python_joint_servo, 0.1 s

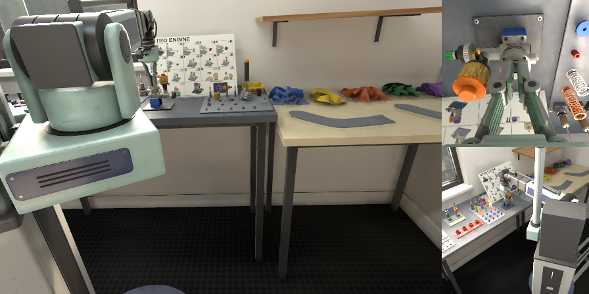R joints -66 95 59 59 0 -95 5, 285 528 958, 0 1 -100, -88 48 0, 4. Torso joints 642. Base. Camera 68 -543 1161, 39 81 -44, 89 -45 -5
arm.servo_j([-1.151, 1.663, 0.059, 0.059, 0.000, -1.658, 0.084])
arm.gripper.move(0.004)
torso.move(0.642)
base.move(0.000, 0.000, 0.000)

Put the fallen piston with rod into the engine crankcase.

arm.servo_j([-1.150, 1.698, 0.060, 0.060, 0.000, -1.692, 0.127])
arm.gripper.move(0.007)
